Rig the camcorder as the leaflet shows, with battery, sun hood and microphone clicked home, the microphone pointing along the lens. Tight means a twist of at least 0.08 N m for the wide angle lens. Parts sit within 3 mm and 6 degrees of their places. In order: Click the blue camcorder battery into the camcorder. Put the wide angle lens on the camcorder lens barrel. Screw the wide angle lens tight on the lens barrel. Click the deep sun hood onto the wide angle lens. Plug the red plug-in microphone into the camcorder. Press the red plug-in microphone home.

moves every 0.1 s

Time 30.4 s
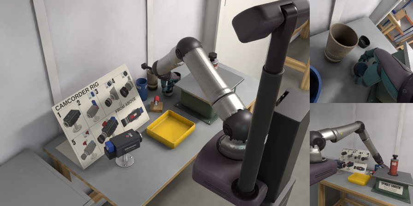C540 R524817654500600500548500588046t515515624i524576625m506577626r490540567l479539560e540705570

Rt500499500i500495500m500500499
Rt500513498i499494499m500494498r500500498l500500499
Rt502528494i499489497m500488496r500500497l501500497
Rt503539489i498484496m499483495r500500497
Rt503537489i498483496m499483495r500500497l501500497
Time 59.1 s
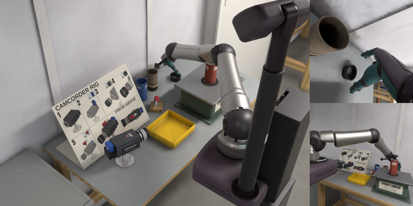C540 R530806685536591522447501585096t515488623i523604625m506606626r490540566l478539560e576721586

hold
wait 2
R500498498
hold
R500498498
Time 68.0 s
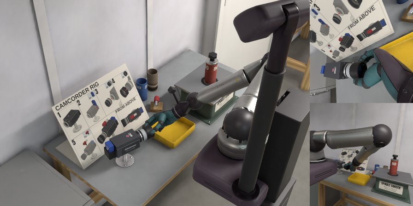C540 R500799558436534431453553570049t513510624i523574625m505575625r490543556l478542550e624724575

R489500491494500496500
R490500491
hold
hold
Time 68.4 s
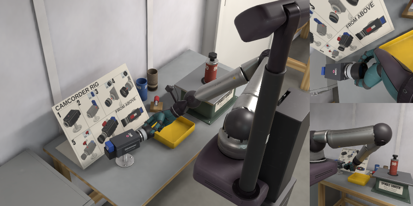C540 R499798557437533430455558568049t510509624i523572624m505574624r490543556l478542550e621722576

hold
R497500495499499500500e498501501
R501500498498499500500
R504501499
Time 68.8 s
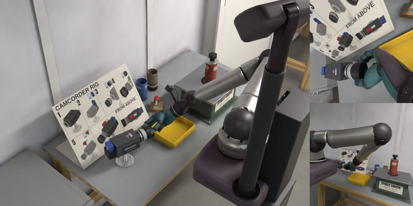C540 R500798558437533429455559567049t510509624i523572624m505574624r490543556l478542550e621722576

R506501501
hold
Rt507551485m500477492
R503500500499499499500
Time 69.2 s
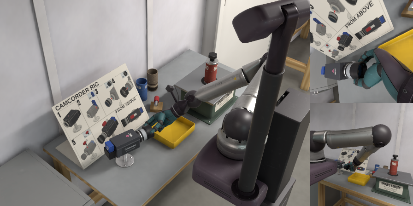C540 R500799558437532429455559567049t513509624i524573625m506575625r490543556l478542550e624724575

hold
Rt504550484
hold
Rt501527496i499488498m499487497
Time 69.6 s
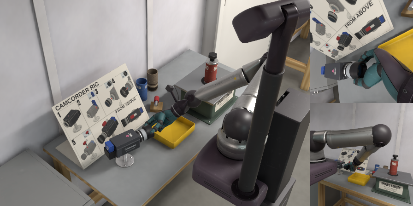C540 R500799558438532429455560567049t513510624i524573625m506575625r490543556l478542550e623724575

Rt501500500i500499500m500499500
Rt500498500i500502500m500502500
Rt500497500i500504500m500504500
Rt500493499i499510500m500510500r500499502l500499501
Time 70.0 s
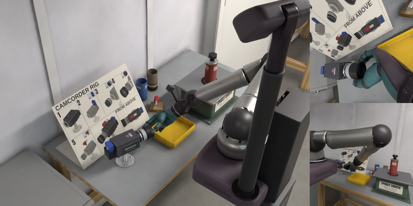C540 R501799558438532429455560566057t514506624i524577625m506579625r490543556l478542550e624724575

Rt501491499i499515500m500514500r500497503l501498505
R500499499t501497500i499511500m500509500r500498506l500499504
Rt501502501i500504500r500499504l501498504
R504497504l501499504
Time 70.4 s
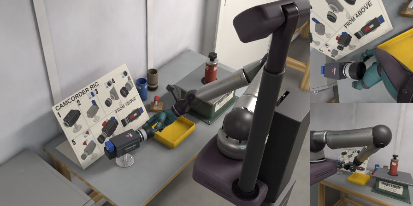C540 R501799558438532428455560566073t515502624i524589625m507590626r490540562l479539556e624724575

R512493515501501499500t500503500r500500502l501499504
R517490527504502496500r500500502l500500503
R518489537508503491500r500500502
R514491540511503487500r500500502e485448496
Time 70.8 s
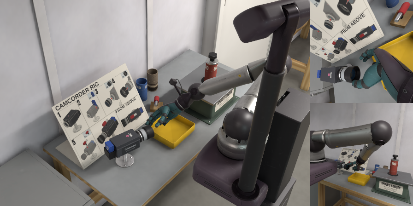C540 R506796567438539432460559570070t515504624i524589625m507590626r490540564l479539559e628721572

R508494539513504485500r500500502e466436499
R503496536514504484500
R500497535515504483500
R500497534515505483500
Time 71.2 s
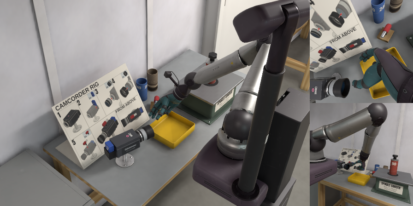C540 R508796580445560442474554580070t515504624i524589625m507590626r490540566l479539559e616700572

R500497534515505483500
R500496534515505483500
R499497534515504483500
R499496534515505483500e429460477
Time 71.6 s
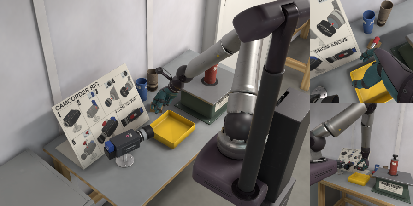C540 R508796592456578456488543589070t515504624i524589625m507590626r490540566l479539559e595682567

R499497534515505483500e429467475
R499496534515505483500
R499497533515504483500
R500497533515505483500
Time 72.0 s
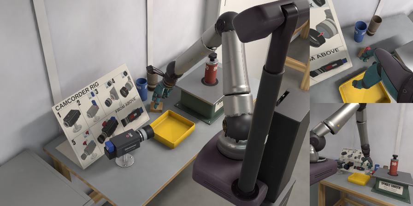C540 R508796604470591472500529596070t515504624i524589625m507590626r490540566l479539559e573673560

R500498533516505482500
R499498534516505483500
R499499534515504483500
R499500531514504484500
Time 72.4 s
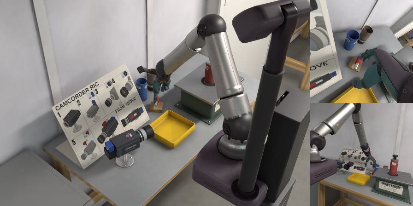C540 R509796616488599489509512599070t515504624i524589625m507590626r490540566l479539559e557673555

R500500527513504485500e465513496
R500500520510503489500e472511496
hold
hold
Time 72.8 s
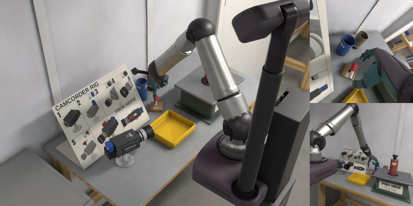C540 R509796623499600500513501599070t515504624i524589625m507590626r490540566l479539559e548676554

hold
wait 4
R502500500
hold
hold
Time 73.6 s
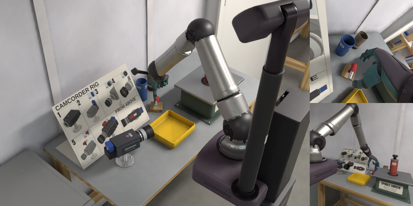C540 R509796623500600500513500599070t515504624i524589625m507590626r490540566l479539559e547676554

R501500500
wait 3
Ri499501500m500499500
Rt500496501i498505501m499487497
Rt500491500i495511500m498466481
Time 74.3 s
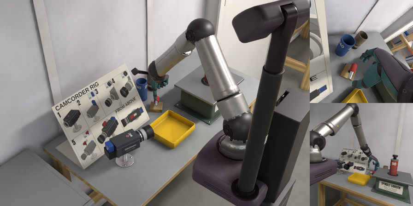C540 R509796623500600500513500599070t515501625i522593626m506580623r490540566l479539559e547677554

Rt500487499i493513498m499460463
Rt500488498i494510497m501471459
Rm501488473
Ri499502500
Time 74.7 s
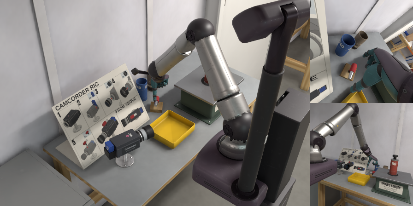C540 R509796623500600500513500599071t515488623i516605623m506544580r490540566l479539559e547676554

Rm500499494
Rm500500495
hold
R501506501t500510501i499496501
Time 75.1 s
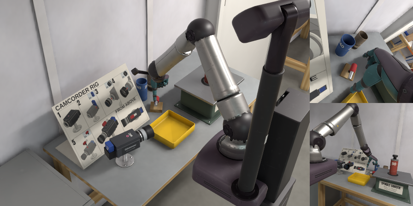C540 R509796623500600500513500599071t515488623i515605624m506543574r490540566l479539559e547676554

R501517503500499499500
R501528503t500507501i500495501
R501534502t500504501i500494501
R501532501500499500500t500500501i500497500
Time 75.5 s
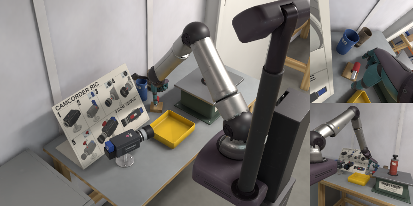C540 R509805624501600500512500599057t515498625i515597626m506543574r490540566l479539559e544681557

R501527500i500498500
R500518500t500499500
R500510499
hold
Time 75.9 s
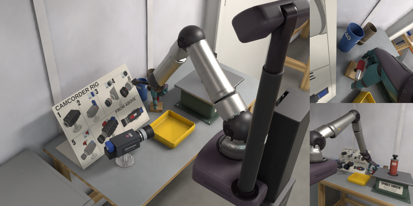C540 R509811625501600500511500599058t515497625i515597625m506543574r490540566l479539559e540686559

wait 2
Rt500503500i500495500
hold
Rt500503500i500495500
Rt500503500i500495500
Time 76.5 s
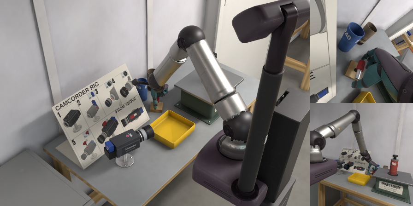C540 R509812625501600500511500599051t515500625i515591625m506543574r490540566l479539559e540686559

Rt500503500i500495500
Rt500503500i500495500
Rt500503500i500495500
Ri500495500
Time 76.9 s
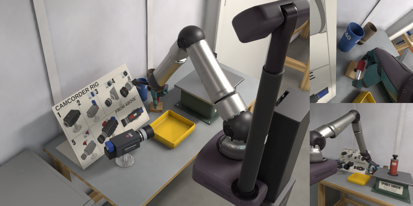C540 R509812625501600500511500599045t515504625i515584625m506543574r490540566l479539559e540686559

Rt500503500i500495500
Ri500495500
Rt500500499i500498500
Rt500506500i501493500m500500499r500500499l500500499
Rt500512500i501488499m501500497r500500497l501500497
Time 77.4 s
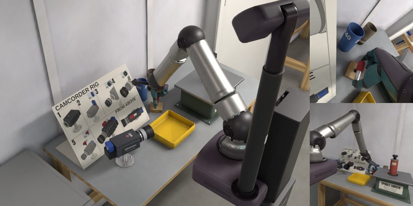C540 R509812625501600500511500599043t515504624i515582625m506543574r490540566l479539559e540686559

Rt500514500i501486498
R501497499t501516499i501485498m500500497r500500497l501501497
R501485499i501485498m500500497r500500497l501500498
R500470497m500500497l500500498
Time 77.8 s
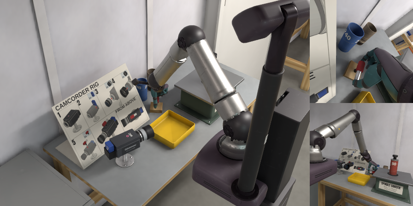C540 R509811625501600500511500599041t515506624i515580625m506544570r490540562l479540555e541686559

R496459486501504500500m500500497r500500497l500500498
R491455472501508500500
R485460456500513500500t500516500m500500497r500501497l500501498
R481466446500516500500
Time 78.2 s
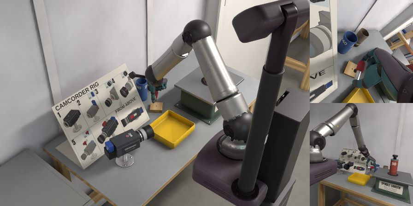C540 R507797618500600501519499598041t515506624i515580625m506544566r490540559l479540553e544676552

R480472440500518500500m500500497l500501498
R479474438500518500500m500501498r499501499e489483467
R479475438500519500500
R479475438500518500500
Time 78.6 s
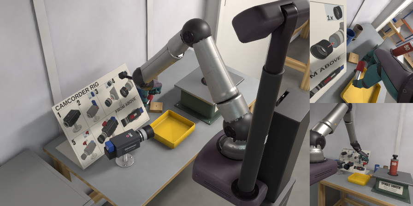C540 R500788598500600501538499592042t515506624i515580625m506544563r490541557l478541551e541670541

R479475438500519500500m500501499r500501499l500501499
R479474438500518500500
R479475438500518500500
R478475438500518500500
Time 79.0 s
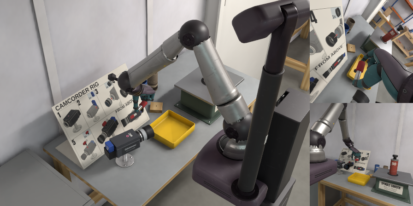C540 R492780578500600502556499583042t515506624i515580625m506545562r490542556l478542551e539666532

R478477437499518500500
R478479437499519500500
R478486436499519500500
R478494438499518500500
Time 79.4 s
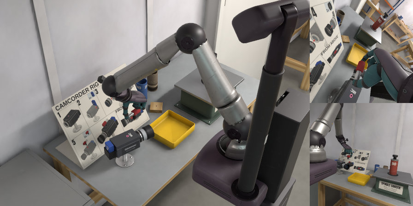C540 R485773557500600502573499569042t515506624i515580625m506545562r490542556l478542551e535666526

R481506446498515500500
R485514458498512500500e476515490
R492513475e483511493
R497508488e490507496
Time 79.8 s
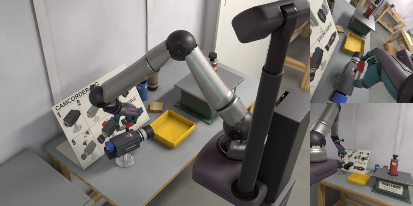C540 R479776542500600500582500557042t515506624i515580625m506545562r490542556l478542551e528671523

hold
hold
hold
R501501503500502500500
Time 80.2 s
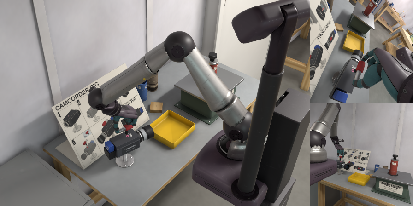C540 R479776541500600500583500556042t515506624i515580625m506545562r490542556l478542551e527671522

R501503505499504499500
R502504505
R503505503
R504503501
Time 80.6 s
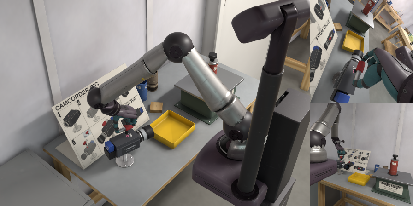C540 R479778542501600499584500554042t515506624i515580625m506545562r490542556l478542551e526672524

R504503500
R503502500
R501503500
R501502500
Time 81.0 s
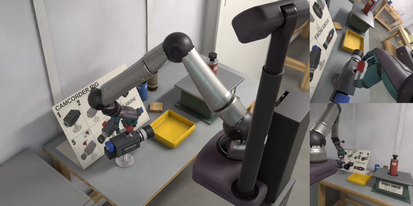C540 R479779542501600499584500554042t515505624i515580625m506545562r490542556l478542551e526673524

hold
hold
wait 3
R502499501
hold
